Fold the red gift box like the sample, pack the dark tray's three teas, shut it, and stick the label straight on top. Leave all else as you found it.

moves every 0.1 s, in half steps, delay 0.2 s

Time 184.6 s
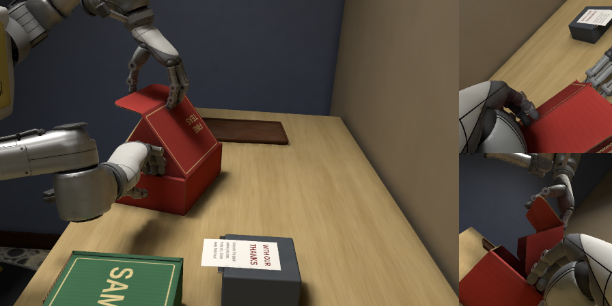C520 R465601474530570565515429569032t515526634i525575636m506575636r489576631e365575407 L462568513481598505406481527076t511496633i525403635m507403635r488403631e437489605

R499510504m500499500 L506502501501500504500t501490500i500505500m500503500r500503500
L508504500501500504500t501490500
Ri500497500m501497499 L508504500502500507500t501489500
Ri500496500 L508506500t501486500
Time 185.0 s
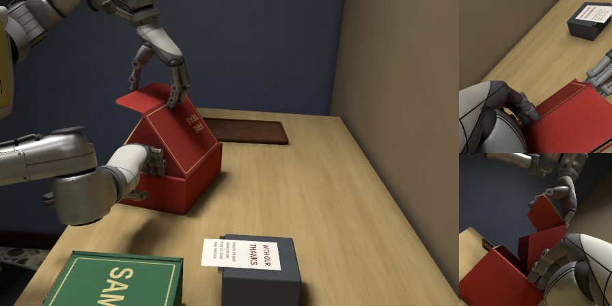C520 R464601474530569566515429568035t515526634i525577636m506577636r489576631e364579408 L463567513477597506407477527075t511496634i525405635m507404635r489409631e438490604

L506510501500500498500t501484500
Ri500495499m500496499 L504516501496500491500t501482500i500503500
L499522504495500480500t501481500
Ri501495499m500496499 L497528505492500473500t501480500i500504501m500502501r500502500
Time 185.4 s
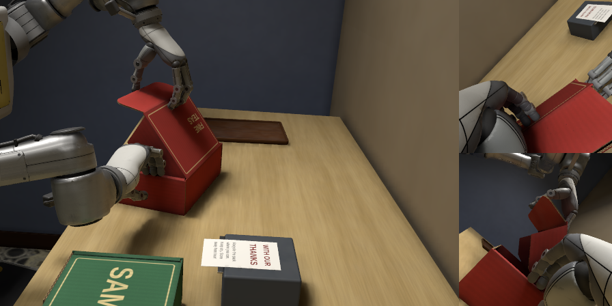C520 R464601474530569566515428568034t515526634i525577636m507577635r489576631e364579408 L464567512478597507407477527076t511497633i525406635m506404635r489409631e439490603

Ri501495499 L492532506491500469500t501479500
Ri501494499m500496499 L492534506489500468500t502477499i500505500m500502500e502506499
L492536506489500468500t502476499i500506500m500502500
Rm500496500 L495538505489500468500t502475499i500507500m500502500
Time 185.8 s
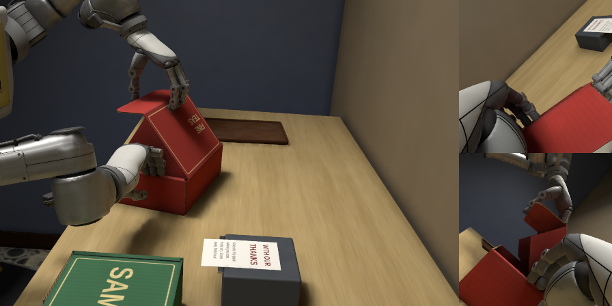C520 R464601474530569566515428568034t515526634i525576635m507576635r489576631e364580408 L463571512499600501404499528075t511497634i525406635m506405635r489409631e438490605

L497546503491500469500t502476499i499509500m500504500r500503500
Ri500494499 L500550502491500471500t502475499i499510500
Ri499494499 L506554501491500479500t502474498i499511500m500505500
L511550499495500488500t502473498e524540477
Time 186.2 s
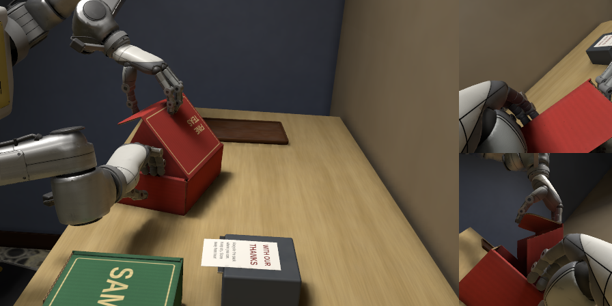C520 R464601474530569566515428568033t515526634i526576635m507575635r489576631e364580408 L463576512525597493407526527073t511496634i525407635m507406635r489408631e440492602

Ri499493499m499496499 L510536501499500496500t502472498i500512500e514524485
L502514500t500487498i500511499m500508499r500502500e506510493
Lt498497500i500508500m500506500e502504499
Lt498502500i500504500m500502500
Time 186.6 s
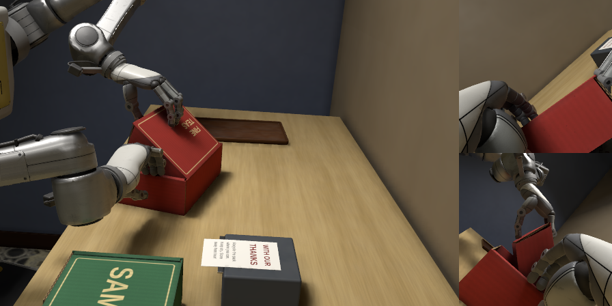C520 R464601474530569566515428568033t515526634i525576636m506576635r489576631e364580408 L465583512535593490410536526049t514476633i524413635m507411635r489412631e444499598

Rm500499500 Lt498501500
Ri499492499 Lt498498499r500501500
Ri499491499m501500500 Lt498495499i500504500m500503500
Lt498495499
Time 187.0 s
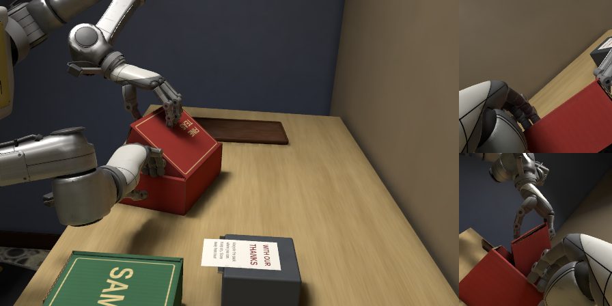C520 R464601474530569566515428568032t515526634i525576636m506573635r489576631e364580408 L464583512534594491410535526049t514480634i524416635m507414635r489413631e444499598

Rm501501500 L501506502500500502500t498496500
Ri499491498 L501514504499502504500t498497500i501502500m500501500
L500518506500502506500t498498500
Ri500490497m500501500 L500520508502500507500t499498500m500499501
L502520507504500509500t499498500i500500501
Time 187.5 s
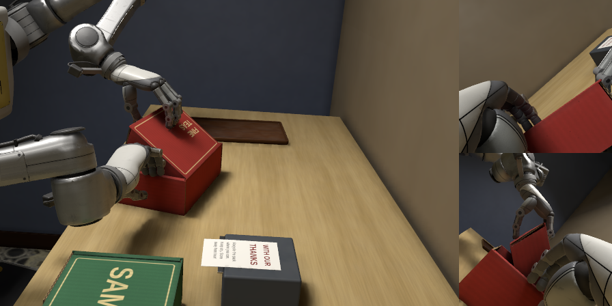C520 R464601474530569566515428568033t515526634i525576636m507574635r489576631e364580408 L464584512533594490410534526049t513481634i524417635m507416635r489414631e445500598

L503520503503500513500t499497500
Ri499489498 L503518503504500516500t500496500
Rm499501501 L501516502504500517500t500495500i500501500m500501500
L501514502506500518500t500495500e497496503
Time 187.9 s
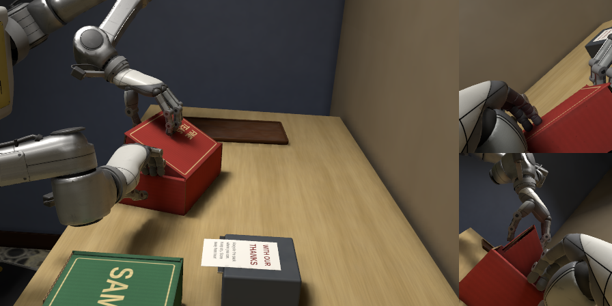C520 R464601474530569566515428568033t515526634i525576635m507574635r489576631e364580408 L464588513527596492408528527054t513485634i525416636m507414635r489414631e445502599

L501514502506500518500t500494499e498494501
Ri499489497 L500512502503500513500e500498500
Ri499488497
L501506502501500504500
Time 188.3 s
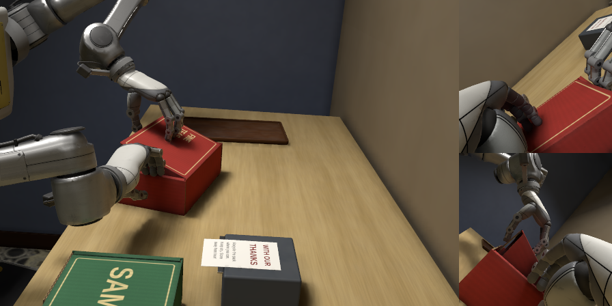C520 R464601474530569566515428568033t515526634i525576636m506574635r489576631e364580408 L464590513516599496405517528056t512488635i525416636m507414635r489414631e445501600

Rm500502501
hold
hold
Ri500488497m500503501 L498506501500500506500
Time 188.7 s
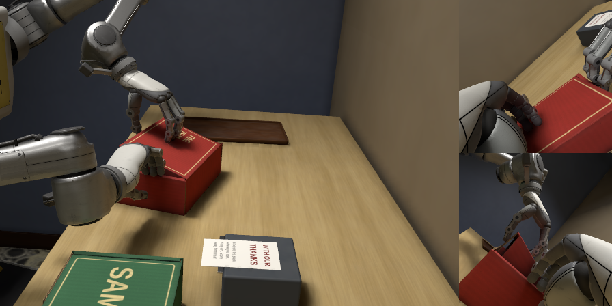C520 R464601474530569566515428568032t515526634i525576635m506574635r489576631e364580408 L464590513513599496405514528056t512488634i525416636m507414635r489414631e445500600

L495510503504500516500
Ri499487497m501503501 L491512504505500522500t501494500
Ri499487497 L488510505507500522500
Rm500503501 L486510507505500520500
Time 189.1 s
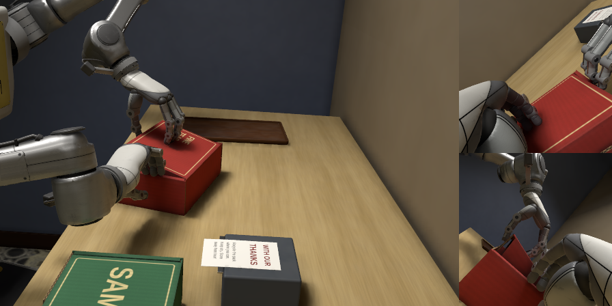C520 R464601474530569566515428568033t515526634i525576635m506574635r489576631e364580408 L463591513507600498404508528056t513486634i525415636m507413635r489414631e445500600

L484510506506500518500
Ri498486497m500504501 L484512506504500516500t500503500i499498500m500501500r500499500
L484512506503500513500t499505500i499495500m500498500r500497500
L488510505502500509500
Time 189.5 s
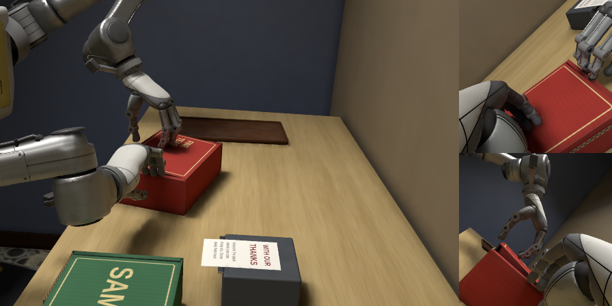C520 R464601474530569566515428568033t515526634i525576636m507574635r489576631e364580408 L460593514494600502404494528051t513482634i525415636m507414636r489414631e444499601

Li500498499
Ri499485496 Li500501499
R500498502500500500500 L500500502500500500500
Li500501500
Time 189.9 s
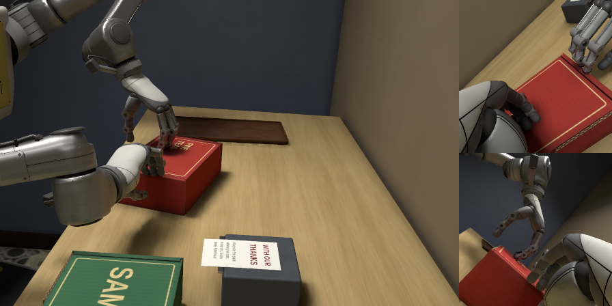C520 R464601474530569566515428568033t515526634i525576636m506575635r489576631e364579408 L458595515490599503405489528060t513486634i525409635m507411635r489411631e444500601

R500502502m500501500 Li500501501
Ri499495499m500498500
Ri499496499m500497499
Ri499497499
R501510502496500501500i500498500 L496504501500500502500i500501500
R501516502492500500500i500499500e507508506 L492508500501500504500
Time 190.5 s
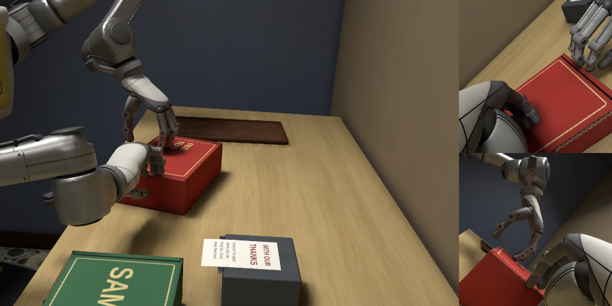C520 R464601474530568567515428567030t515526634i524569634m507576636r489576631e364580408 L458594515490599503405490528059t512487634i525411636m507411635r489411631e444500601

R501516504i500499500 L492512500i501502500
R501514504496500501500i500498500 L498514501
R500498502e503506503 L500500506
R495476495e496504499 L499484510i501501500
